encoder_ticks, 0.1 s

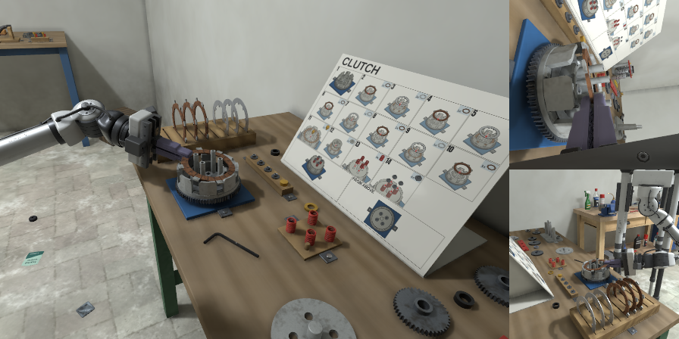R joints -89 50 105 129 -113 -55 -27, 575 -155 80, 3 -98 -21, 0 -21 98, 2. Torso joints 621. Base. Camera 71 -459 392, 83 25 -51, 31 -95 5
1033,2616,3247,3510,762,1426,1739,2,621,0,0,2048

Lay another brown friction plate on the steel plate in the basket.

1033,2616,3246,3511,762,1426,1739,17,621,0,0,2048
